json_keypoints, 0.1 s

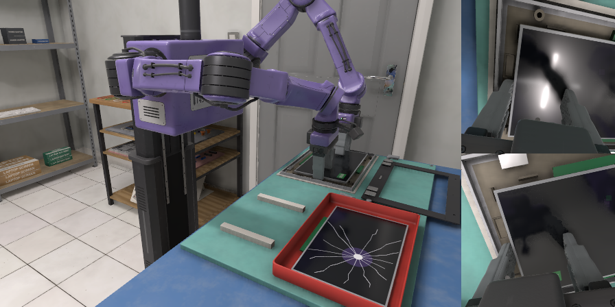R 447 97 36, 0 11 -99, -4 99 11, 61. L 439 301 36, 1 -13 -99, 4 -99 13, 61. Base. Camera 738 -745 400, -55 76 -35, 81 59 -1
{"right": {"points": [447.7, 83.7, 155.6, 449.1, 57.2, 31.7, 445.8, 137.6, 41.0]}, "left": {"points": [437.9, 316.8, 155.2, 440.6, 261.0, 41.5, 437.2, 341.4, 30.9]}, "base": [0.0, 0.0, 0.000]}

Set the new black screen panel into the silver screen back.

{"right": {"points": [446.1, 85.4, 152.6, 447.4, 61.7, 28.4, 444.3, 140.7, 38.9]}, "left": {"points": [438.5, 313.7, 151.8, 440.4, 257.5, 38.5, 437.7, 336.7, 27.4]}}
